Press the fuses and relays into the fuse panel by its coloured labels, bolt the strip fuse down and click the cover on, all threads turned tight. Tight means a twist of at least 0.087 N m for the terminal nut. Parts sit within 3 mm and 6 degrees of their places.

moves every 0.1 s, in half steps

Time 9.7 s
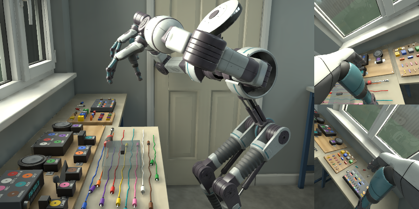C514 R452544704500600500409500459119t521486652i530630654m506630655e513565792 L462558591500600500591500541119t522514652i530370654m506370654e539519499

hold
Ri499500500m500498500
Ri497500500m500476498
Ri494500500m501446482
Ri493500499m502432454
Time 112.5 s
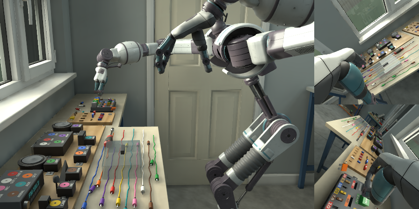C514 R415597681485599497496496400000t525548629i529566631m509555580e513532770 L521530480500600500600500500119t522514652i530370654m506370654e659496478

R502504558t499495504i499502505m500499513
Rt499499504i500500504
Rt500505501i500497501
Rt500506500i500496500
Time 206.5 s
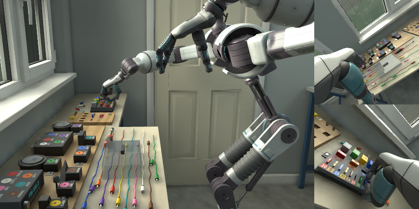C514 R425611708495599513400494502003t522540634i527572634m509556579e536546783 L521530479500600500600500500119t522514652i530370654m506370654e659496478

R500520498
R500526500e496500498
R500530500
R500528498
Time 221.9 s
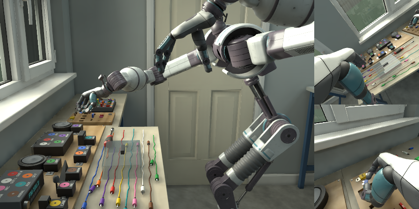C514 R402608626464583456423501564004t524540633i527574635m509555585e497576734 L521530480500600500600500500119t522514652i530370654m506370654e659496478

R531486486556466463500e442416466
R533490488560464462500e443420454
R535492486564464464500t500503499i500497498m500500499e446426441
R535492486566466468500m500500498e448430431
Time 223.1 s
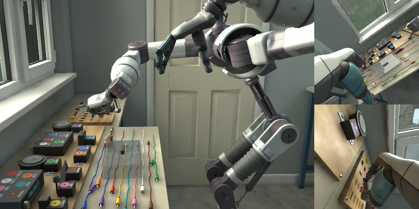C514 R425608622493569572400492498005t525539634i527573635m509556579e472535692 L521531479501600500600499500119t522514652i530370654m506370654e659496478

R500522502t500505498
Rt500503499i500497499m500499501
Ri500498499m500499503
R502500498500500500500m500499504
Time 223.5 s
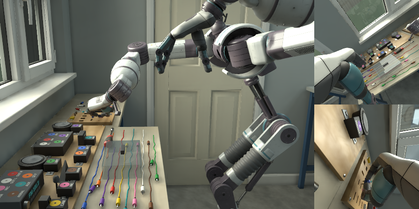C514 R425610623494569573400492499004t525539634i527573636m509555581e472537691 L521530480500600500600500500119t522514652i530370654m506370654e659496478

Rm500500504
R500510498i500497499
R500518498m500500501
R500518498
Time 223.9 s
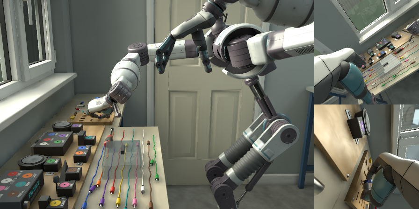C514 R425612622494568573400492499004t525540634i527573636m509555584e472538690 L521530480500600500600500500119t522514652i530370654m506370654e659496478

R500512500
R500508500
hold
R500500500
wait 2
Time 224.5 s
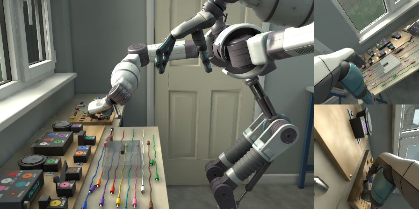C514 R425613622494568573400492499004t525540634i527573636m509555584e472539690 L521530479500600500600500500119t522514652i530370654m506370654e659496478

R500502500
R500504500
R500506498
R500506498
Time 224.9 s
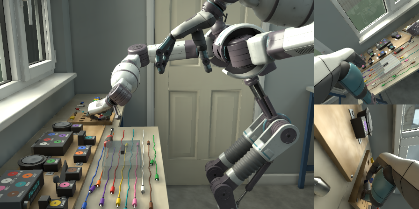C514 R425614622494568573400492499004t525540634i527573636m509555584e472540690 L521530479500600500600500500119t522514652i530370654m506370654e659496478

hold
hold
hold
Rt500501499i500498499
Rt500499500i500499500
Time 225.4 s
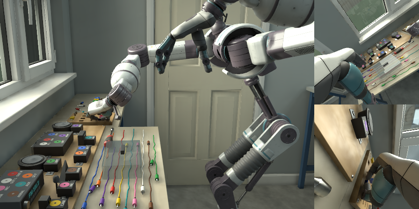C514 R425615622494568573400492499004t525540634i527573636m509555584e472540690 L521530479500600500600500500119t522514652i530370654m506370654e659496478

Ri500501500
Rt500499500
Rt500498500i500502500
Rt500496500i499506500m500500504
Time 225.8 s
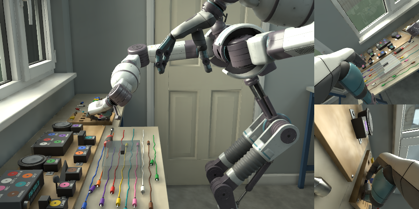C514 R425615622494568573400492499006t525538633i527574636m509555584e472540690 L521530479500600500600500500119t522514652i530370654m506370654e659496478

Rm500499506
Rt499499500m500500507
Rm500500505
hold
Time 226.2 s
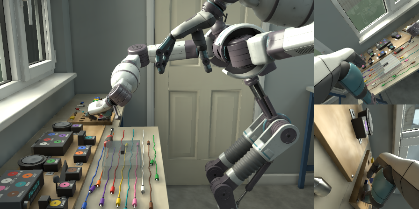C514 R425615622494568573400492499010t524536633i526580636m509554591e472540690 L521530479500600500600500500119t522514652i530370654m506370654e659496478

R500498498m500500502
R500496496
R500486492498500500500
R501470488496500500500e498480500
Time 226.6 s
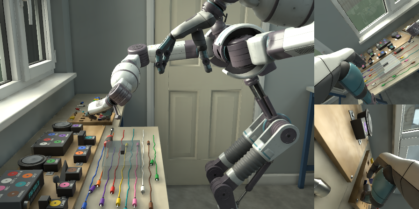C514 R425613621494569572400492499010t524536633i526580636m509554593e472540689 L521530479500600500600500500119t522514652i530370654m506370654e659496478

R500464492480500499500e502482532
R502470504454500499500e513500587
R501482518434500498500e526518630
R499490524428498498500e539530645
